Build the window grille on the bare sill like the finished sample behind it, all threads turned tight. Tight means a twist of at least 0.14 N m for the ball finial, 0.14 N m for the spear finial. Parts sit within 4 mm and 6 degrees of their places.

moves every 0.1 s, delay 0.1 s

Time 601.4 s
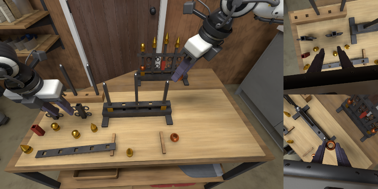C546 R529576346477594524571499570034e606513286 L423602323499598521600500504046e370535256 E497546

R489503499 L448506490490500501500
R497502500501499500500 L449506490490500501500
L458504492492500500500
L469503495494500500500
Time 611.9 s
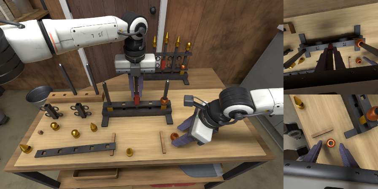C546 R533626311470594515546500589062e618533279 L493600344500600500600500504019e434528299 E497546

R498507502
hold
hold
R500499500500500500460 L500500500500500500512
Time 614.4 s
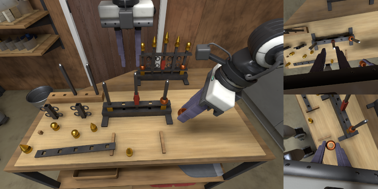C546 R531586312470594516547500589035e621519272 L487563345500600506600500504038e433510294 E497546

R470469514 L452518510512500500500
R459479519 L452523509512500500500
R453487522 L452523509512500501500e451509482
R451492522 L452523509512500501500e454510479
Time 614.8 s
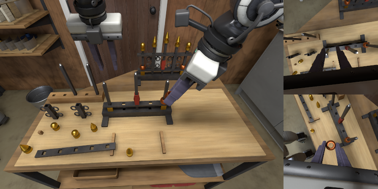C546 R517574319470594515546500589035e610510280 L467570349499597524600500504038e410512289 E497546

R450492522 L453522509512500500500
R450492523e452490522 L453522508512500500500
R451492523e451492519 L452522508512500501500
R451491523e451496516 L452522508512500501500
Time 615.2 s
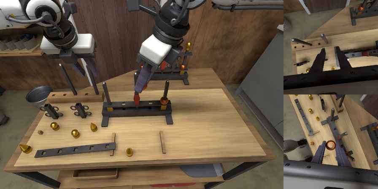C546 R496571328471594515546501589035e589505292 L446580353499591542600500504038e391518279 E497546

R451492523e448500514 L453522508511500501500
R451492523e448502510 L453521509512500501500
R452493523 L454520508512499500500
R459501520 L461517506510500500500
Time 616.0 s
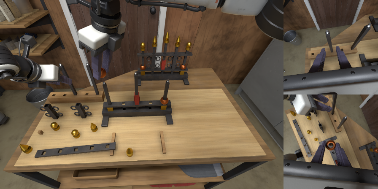C546 R463573343470594515547500589035e551509300 L415594358497576564600500504038e370532257 E497546

R501505500
hold
L500500500
R501500500
R501504500
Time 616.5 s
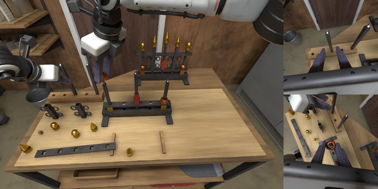C546 R463575343470594516547500589035e551510301 L415594358497576564600500504038e370532257 E497546

R501508500500499500500
R500511501
R500512501
R500514500
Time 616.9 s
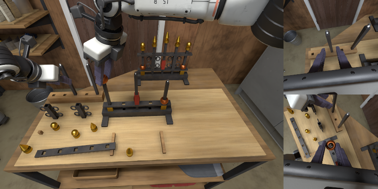C546 R463579343470594515546500589035e552512301 L415594358497577564600500504038e370532257 E497546

R501517500
R500526500
R500534500
R500538500
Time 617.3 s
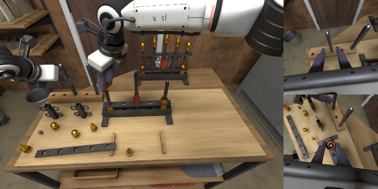C546 R463589343470594515546500589035e552516303 L415594358497577564600500504038e370532257 E497546

R500537500
R500535499
R500532500
R500523500
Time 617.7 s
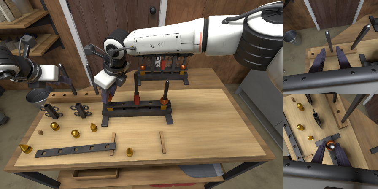C546 R463607343470594515546500589035e551525305 L415594358497577564600500504038e370532257 E497546

R500513500
R500506500
hold
hold
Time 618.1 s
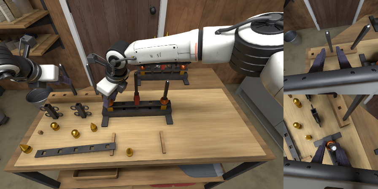C546 R463610343470594515546500589035e551527305 L415594358497577564600500504038e370532257 E497546

hold
L500510509
L499521517500499500500
L499525519
L500521518e509504515
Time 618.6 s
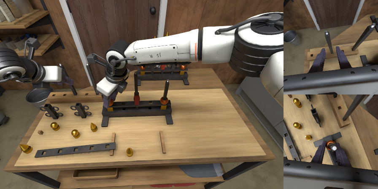C546 R463610343470594515546500589035e550527305 L415600363497577564600500505038e373534262 E497546

L500516514
L499511509
L499506504
hold
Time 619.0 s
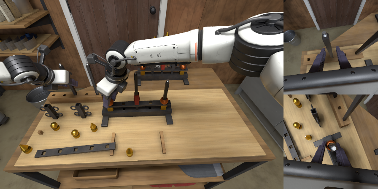C546 R463610343470594515546500589035e550527305 L415606368497577564600500505038e375535265 E497546

hold
R500500500500500500513 L500500500500500500462
hold
hold
hold
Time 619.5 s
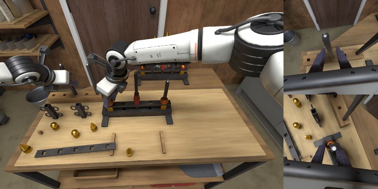C546 R463610343470594515546500589035e550527305 L415606369497577564600500505038e375535266 E497546

hold
hold
L500497500
L500486500
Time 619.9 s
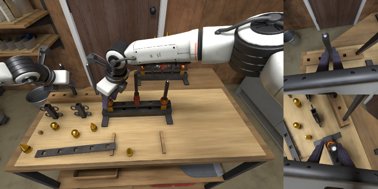C546 R463610343470594515546500589048e550527305 L415606368497577564600500505012e375535266 E497546

L500472500
R501499499 L501467500
L501472500
R500500500 L500484500
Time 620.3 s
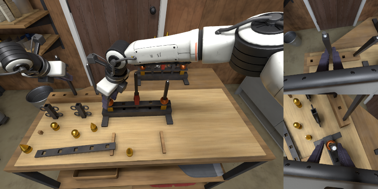C546 R463610343470594515546500589048e551527305 L415595369497577564600500505012e375532265 E497546

hold
hold
hold
R505486498e505488499
R509471495 L500497499
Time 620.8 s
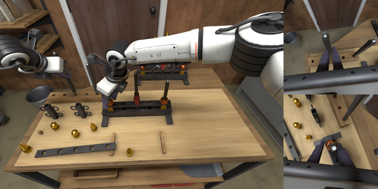C546 R463610343470594515546500589048e551527305 L415593369497577564600500505012e374531264 E497546

R512462494 L502485495
R513461493 L505474489e497489493
R513459493 L511474476e494489488
R513460493 L517480462e491494483
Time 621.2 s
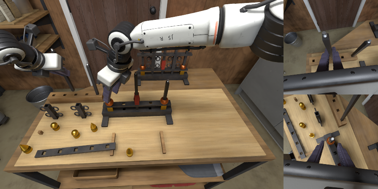C546 R468596341470594516546500589048e557518303 L416587366497577564600500505012e374529262 E497546

R513460493 L519483456e490495481
R513460493 L520485454e491496482
R513460493 L521485455e493495485
R515462492 L523485456e496494490
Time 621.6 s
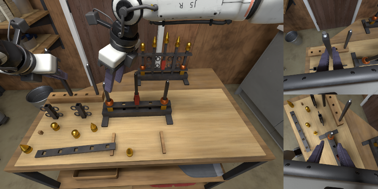C546 R473578338470594516546500589048e564509300 L423580349497576565600500505012e370527255 E497546

R522466490 L527486459e501492499
R529472487 L532489462e506488508
R538484484 L539492467
R545494481 L544495473
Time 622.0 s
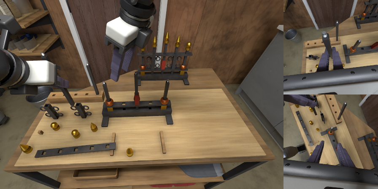C546 R483563333470594516546500589048e574502296 L435574331497576565600500505012e370523254 E497546

R549499480 L548499480
R549502480e547503479 L550501488e538481543
R548503480e545505476 L549505501e543484543
R548503480e543509475 L545508514e543493538
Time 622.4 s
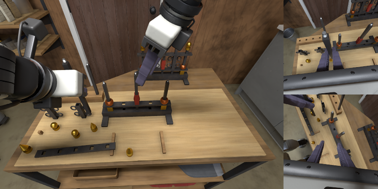C546 R503562325469594516546500589048e594502288 L455573322496577564600500505012e383515270 E497546

R548503481e542512472 L537512528500501499500e536502531
R548503480 L530514538e529507523
R548502480 L524514542
R547502481 L520514541
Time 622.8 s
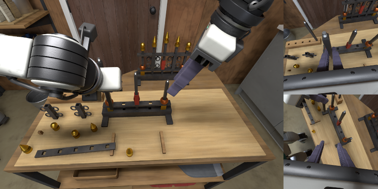C546 R524563316469594516546500589048e613507276 L472578333497577564600500505012e399515284 E497546

R539502484 L513516531
R528502488 L507517518
R515501493 L502511508
hold
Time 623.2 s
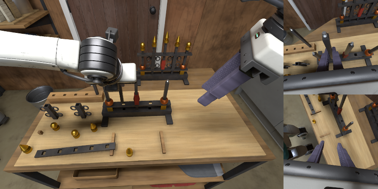C546 R542564309469594516546500589048e626516262 L478586346497577564600500504012e407520290 E497546

hold
hold
hold
hold
